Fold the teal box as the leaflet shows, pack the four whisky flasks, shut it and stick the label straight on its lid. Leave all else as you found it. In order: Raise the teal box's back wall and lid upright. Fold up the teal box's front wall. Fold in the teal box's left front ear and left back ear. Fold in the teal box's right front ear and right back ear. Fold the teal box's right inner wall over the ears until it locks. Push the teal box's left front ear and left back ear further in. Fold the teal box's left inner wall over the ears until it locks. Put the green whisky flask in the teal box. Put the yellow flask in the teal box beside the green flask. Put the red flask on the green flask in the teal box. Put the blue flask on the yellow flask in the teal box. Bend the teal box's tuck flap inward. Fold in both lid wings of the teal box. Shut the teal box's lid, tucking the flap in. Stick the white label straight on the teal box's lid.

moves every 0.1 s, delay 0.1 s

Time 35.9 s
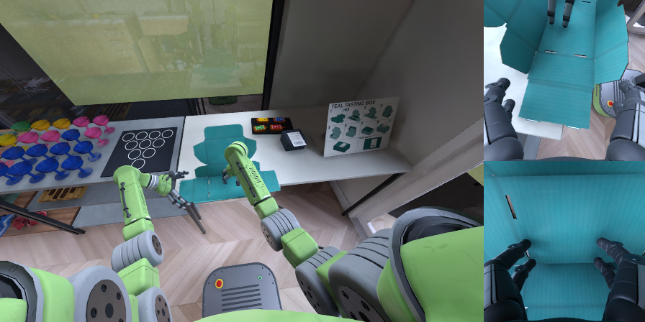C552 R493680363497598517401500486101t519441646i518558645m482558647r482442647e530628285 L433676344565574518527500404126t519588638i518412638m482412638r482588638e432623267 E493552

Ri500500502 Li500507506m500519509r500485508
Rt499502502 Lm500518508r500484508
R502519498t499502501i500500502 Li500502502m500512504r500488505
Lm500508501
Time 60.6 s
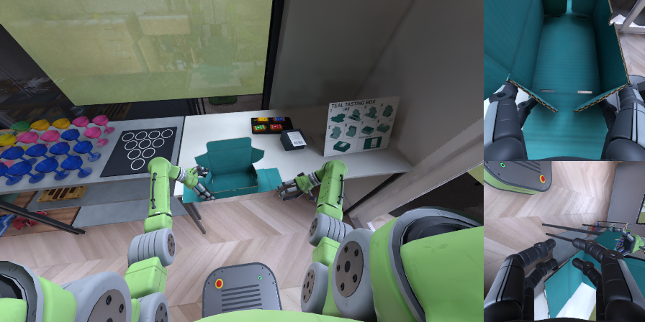C552 R549680339424564488437423489025t518479646i518521647m482521647r482480647e563623279 L460676352566574514519501402126t520586641i518424646m482448648r482567647e440623270 E493552

R499506502500500499500
hold
hold
R500500501500500500500 Lt500507496i500493497r500498499
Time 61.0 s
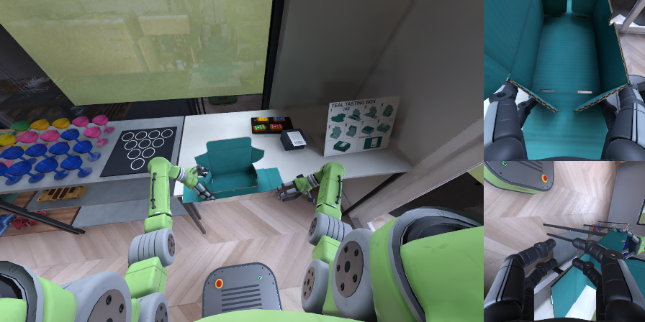C552 R549682339425564488437423489025t518479646i518521647m482521647r482480647e563625280 L460676352566574514519501402126t520586641i518424646m482448648r482567647e440624270 E493552

Lt500517487i500488494r500500498
Lt500518485i500484491r500501498
Li500488492r500498499
L503516496t500503496i500500499r500496501
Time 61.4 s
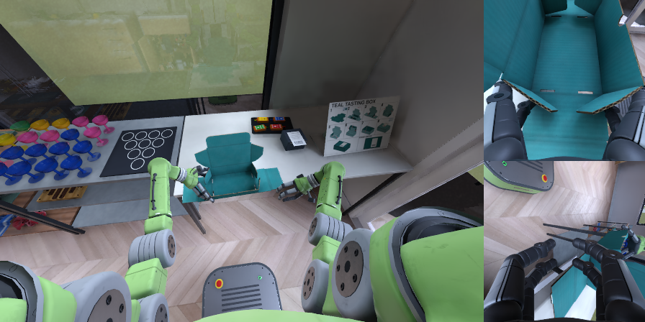C552 R549682339424564488437423489025t518479646i518521647m482521647r482480647e563624280 L460676352565574515520502402126t520603628i518410640m482448648r482568645e440624269 E493552

Li500507504r500493503
Lt500501499i500509506r500491505
hold
hold
